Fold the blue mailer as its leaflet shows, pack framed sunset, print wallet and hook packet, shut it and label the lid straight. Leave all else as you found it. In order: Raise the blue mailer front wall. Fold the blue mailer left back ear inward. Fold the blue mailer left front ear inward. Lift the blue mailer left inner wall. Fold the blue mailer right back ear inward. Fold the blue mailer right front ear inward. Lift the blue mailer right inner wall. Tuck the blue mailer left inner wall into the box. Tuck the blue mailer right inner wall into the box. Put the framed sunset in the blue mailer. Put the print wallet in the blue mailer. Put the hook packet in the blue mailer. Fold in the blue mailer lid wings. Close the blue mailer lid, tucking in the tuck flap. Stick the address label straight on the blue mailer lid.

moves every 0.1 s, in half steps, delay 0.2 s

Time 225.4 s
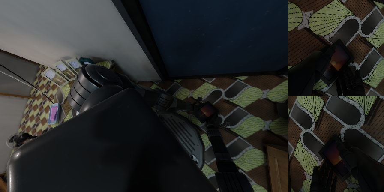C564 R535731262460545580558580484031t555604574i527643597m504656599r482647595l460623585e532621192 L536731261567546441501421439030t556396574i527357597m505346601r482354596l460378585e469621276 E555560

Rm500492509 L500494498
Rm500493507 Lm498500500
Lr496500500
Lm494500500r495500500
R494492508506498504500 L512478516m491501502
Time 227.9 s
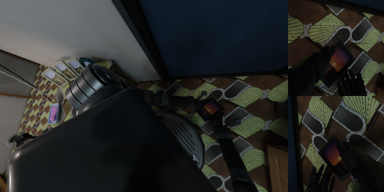C564 R540713266459544580557581485029t555604574i527643597m504653602r482644599l460623585e542619173 L540713266567547442502421439028t556396574i527357597m504349605r483357599l460377585e447622279 E555560

Rm501496505r500502497 Lm501500499r499500499
Rr500503499 Lm500500498r498499498
Rm501496505 Lm499499497r498500500
Rm501495505r500499503 Lm499498496r498499499
Rm501494506r500497504 Lm499497495r499500500
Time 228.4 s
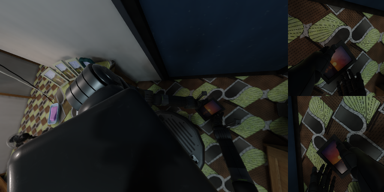C564 R540713266459543580557581485030t555604574i527643597m504655600r482647593l460623585e542619173 L540713266567546442502421439028t556396574i527357597m507349605r484356598l460377585e447622279 E555560

Lm499497494
Rm500495505 Lm499497493
Lm500497493
Rm500496504 Lm500497493
Rm500502498 Lm500501502
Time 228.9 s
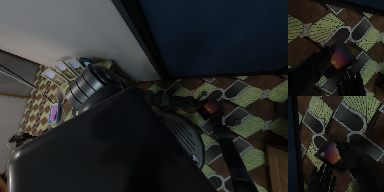C564 R539712266459543581557581485029t555604574i527643597m505652603r482645597l460623585e542619173 L540713266567546442501421439031t556396574i527357597m504344599r482355598l460377585e447622279 E555560

Rm500504496 Lm500503507
Lm500506509
Rm500502498 Lm500503504
B502500500
B512500500
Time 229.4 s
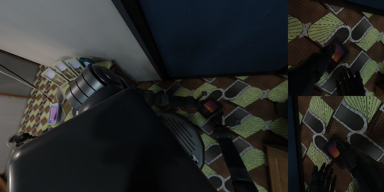C564 R539712266459542581556581486029t555604574i527643597m505652603r482645597l460623585e543619174 L540713266567546441501421439030t556396574i527357597m504345601r482355598l460377585e447622279 E555560

B527500500
B539500500
B539500500
R500498500 B528500500
hold
